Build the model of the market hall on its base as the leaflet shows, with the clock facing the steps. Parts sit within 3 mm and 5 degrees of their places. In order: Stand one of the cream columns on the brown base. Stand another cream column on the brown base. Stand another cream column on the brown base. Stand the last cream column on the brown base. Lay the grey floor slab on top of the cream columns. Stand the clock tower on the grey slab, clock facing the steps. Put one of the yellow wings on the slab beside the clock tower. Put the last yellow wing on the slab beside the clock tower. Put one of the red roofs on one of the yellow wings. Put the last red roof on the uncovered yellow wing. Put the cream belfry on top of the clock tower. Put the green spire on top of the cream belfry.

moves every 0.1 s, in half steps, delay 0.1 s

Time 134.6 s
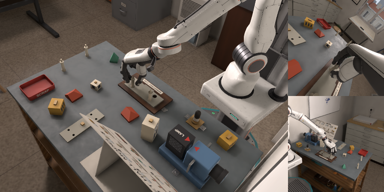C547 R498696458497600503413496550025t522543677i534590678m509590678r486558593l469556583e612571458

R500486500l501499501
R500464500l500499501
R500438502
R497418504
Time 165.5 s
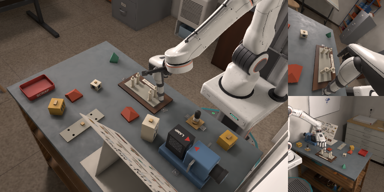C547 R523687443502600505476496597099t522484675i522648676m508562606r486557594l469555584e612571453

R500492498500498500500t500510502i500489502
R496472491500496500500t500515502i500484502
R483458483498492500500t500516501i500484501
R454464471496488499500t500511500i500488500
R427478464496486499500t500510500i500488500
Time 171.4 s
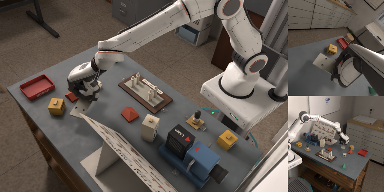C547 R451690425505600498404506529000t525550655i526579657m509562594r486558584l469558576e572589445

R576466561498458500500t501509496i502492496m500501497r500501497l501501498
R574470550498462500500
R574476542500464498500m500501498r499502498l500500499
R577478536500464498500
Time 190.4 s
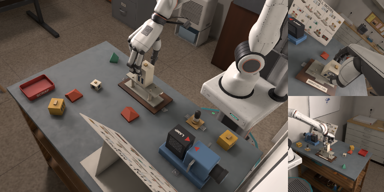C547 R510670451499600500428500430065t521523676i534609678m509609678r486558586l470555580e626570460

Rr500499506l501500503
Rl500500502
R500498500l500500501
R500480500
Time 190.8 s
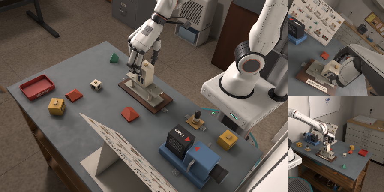C547 R510670451499600500428500430065t521523676i534609678m509609678r486557593l470555584e626570460

R502456498500498500500
R514450488498488500500
R529464477496476497500
R543486467497470495500
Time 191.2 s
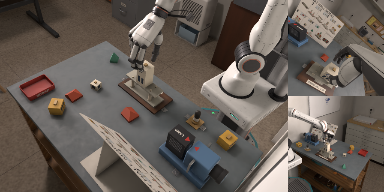C547 R512662450499600500433499426065t521523676i534609678m509609678r486557594l470555585e628570460

R550502460497466493500
R553514457495462493500
R553520457496462491500
R557522454496464491500
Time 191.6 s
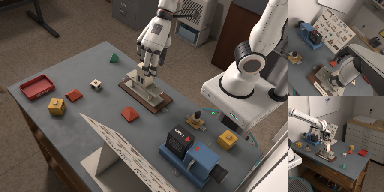C547 R523663441503600498454500411065t521523676i534609678m509609678r486557594l470555585e630570460

R562522450496464491500
R569522445498462491500
R574524442498462491500
R579526437498464491500
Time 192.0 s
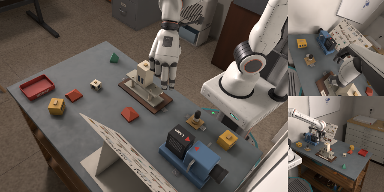C547 R537667429508600499481500402065t521523676i534609678m509609678r486557594l470555585e630570460

R583528436498466491500
R585526436498466491500
R587526435498468491500
R585526434499470492500
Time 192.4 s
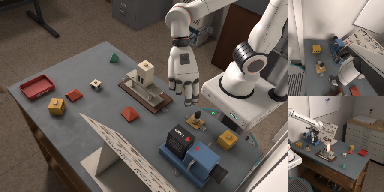C547 R555673415513599502507501400065t521523676i534609678m509609678r486557594l470555585e632570462

R585526434499470492500
R587526435497470493500
R585528436497472493500
R584530438499472492500
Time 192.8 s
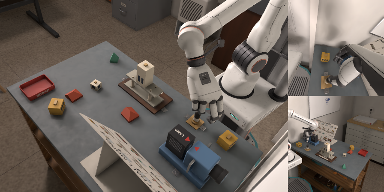C547 R573679401516598506530501405065t521523676i534609678m509609678r486557594l470555585e633570464

R585534436499468492500
R578534441499468494500
R566538449499468494500
R547536466499472492500
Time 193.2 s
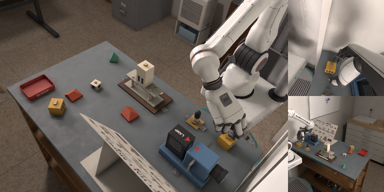C547 R591686388518597513552502415065t521523676i534609678m509609678r486557594l470555585e626570462

R524528482499480494500
R509516494497490495500
hold
R502502502498500500500
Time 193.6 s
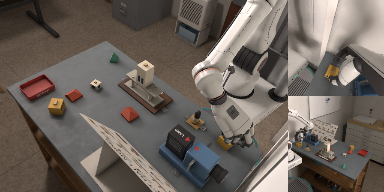C547 R595691384520597516563500422065t521523676i534609678m509609678r486557594l470555585e618570454

hold
hold
hold
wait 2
R496512501t500501500
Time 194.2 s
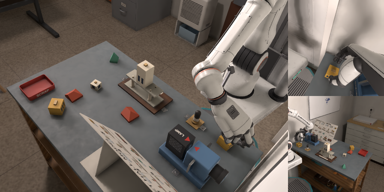C547 R596692384519597515563500422065t521523676i534609678m509609678r486557594l470555585e618570454

R494528499502500500500t500505500i500498500m500498500r500500499l501500499
R496540499t500502500r499500500l501500500
R500542500t500504500m500498500
R500536502t500499500m499500500r500500501
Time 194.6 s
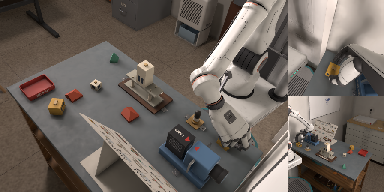C547 R595698384520597517563501422060t521526676i534608678m509608678r486557593l470555584e615571451

R500526502t500499500m500501500
R500512502
hold
hold
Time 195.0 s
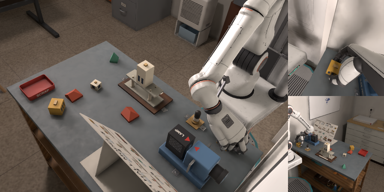C547 R595703384520597516563500422061t521525676i534608678m509608678r486557594l470555585e612572448

hold
Rt500502500i500498500m500497500
Rt500505500i500496500m500495500
Ri500496500m500495500
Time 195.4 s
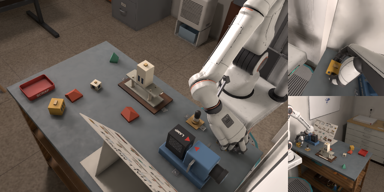C547 R595703384519597516563500422059t521526676i534606678m509606678r486557594l470555585e612572448

Rt500504500i500496500m500495500
Rt500503500i500496500m500495500
Rt500503500i500496500m500499500
R500500502t500499500i500496500m500501500
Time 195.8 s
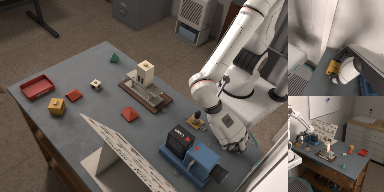C547 R595703384519597516563500422050t521530677i534601678m509601678r486557594l470555585e612572448

Rt500504499i499500500m500498499r500500499
Rt501511498i499497499m500494498r500501496l500501497
Rt501518497i499494499m500491498r500500496l501500496
R500496502i500493499r500500496l501501496
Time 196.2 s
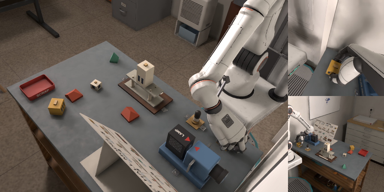C547 R595703384519597516563500422048t521531676i533601678m509601677r486557591l470556583e612572448

R493476505t501517497i500492499m499491498r500500496l501501496
R484454511r500500496
R466436520r500501496l500501497
R446428527500502498500i499492498r500501496l500501497
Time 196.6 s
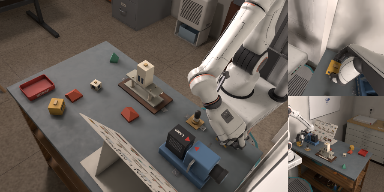C547 R592697386519597516563500422047t521532676i534600678m509600678r486557586l470557578e614571451

R431426532500508498500
R423430535502514498500r499501496l500501497
R418436538504518501500
R414440537504520501500
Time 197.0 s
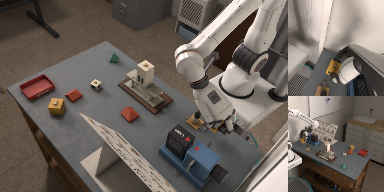C547 R577681393521597513556499417047t521532676i533600678m509600678r486558582l469558574e617570455

R416444538502522500500r500502498l500501499
R414444537502524500500
R412446539502526500500
R411448541504526499500
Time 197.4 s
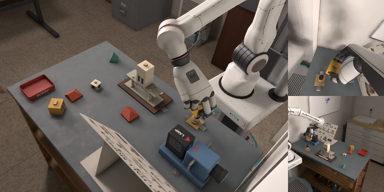C547 R559669401523597509541499409047t521532676i533600678m509600678r486560580l469559573e616570457

R411450543504526501500
R412454545502526500500
R413454551502528500500
R414458558502526500500
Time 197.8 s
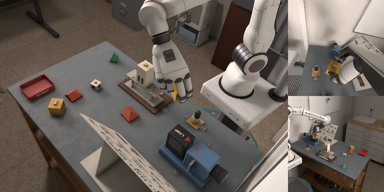C547 R540658410525597505522499402047t521532676i533600678m509600678r486560580l469559573e610571457

R416460562502526502500
R415464564502526502500
R421468565502526500500
R420470571502526500500
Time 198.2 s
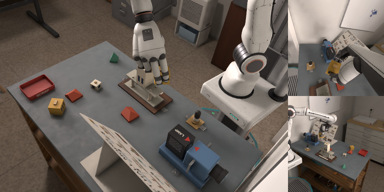C547 R522650423526597500501500400047t521532676i533600678m509600678r486560580l469559573e602573459

R426474574502526502500
R425476578502526502500
R429480578502526500500
R430488581502528500500
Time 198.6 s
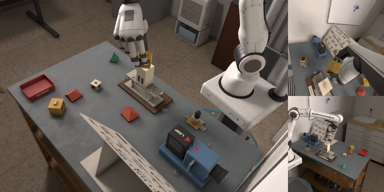C547 R505644439526597495482500402047t521532676i533600678m509600678r486560580l469559573e593576463

R434500583502530502500
R444516581502532502500
R460542572502536502500
R479564557502536502500
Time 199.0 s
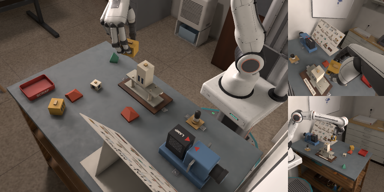C547 R492646457524596489459500409047t521532676i533600678m509600678r486560580l469559573e585580470

R503582539502534502500
R522596524504532503500
R535598510504528503500
R538592501502522502500
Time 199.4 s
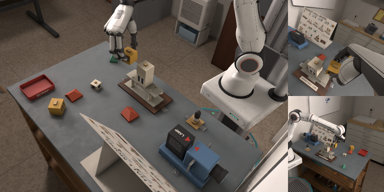C547 R493665465521596484438501422047t521532676i533600678m509600678r486560580l469559573e589578472

R533572498502516502500
R527552497502512502500
R515526497
hold
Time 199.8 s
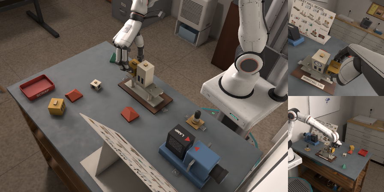C547 R499679464519597482429501429047t521532676i533600678m509600678r486560580l469559573e595576471

Rt500516497r499501499
hold
hold
hold
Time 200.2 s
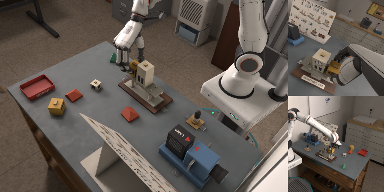C547 R499680464518597482429501429047t521532676i533600678m509600678r485561579l469559572e595576471

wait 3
R503498496
R507498493502502500500
R510498492502502502500
R510498492502502502500
R505502495
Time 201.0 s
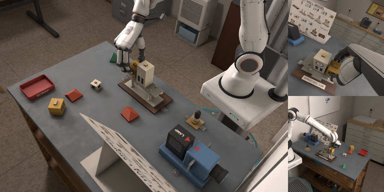C547 R500680463518597483429501430047t521532676i533600678m509600678r485561579l469559572e597575470

R503504496
R502506498
R502508500
R502508500
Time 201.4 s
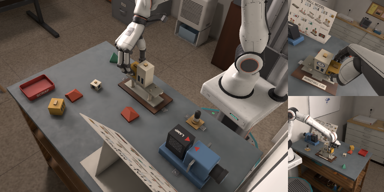C547 R500681462517597484428501430047t521532676i533600678m509600678r485561579l469559572e597575469

R502508500
R500508500
R500508500
R502504498
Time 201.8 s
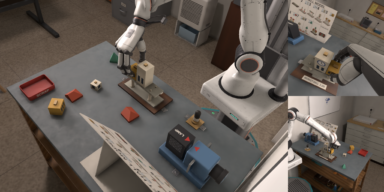C547 R500683462517597483428501430047t521532676i533600678m509600678r485561579l469559572e597575470

R502502498
hold
hold
R502498500
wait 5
R502500498t501508499i500496500m500495499
Rt500501500i500499500m500499500
Rt500499500i500501500m500501500
